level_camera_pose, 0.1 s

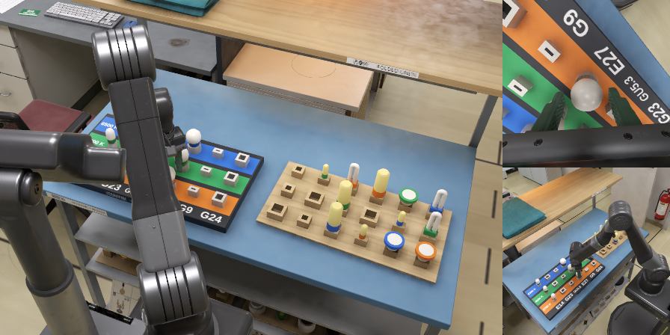R -220 1048 1030, 0 100 0, -88 0 -48, 59. Base. Camera 1997, 1 71 70, 100 -1 0
R445762507500600500412500452059 B500500500

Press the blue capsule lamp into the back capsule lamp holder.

R448752507500600500417500444059
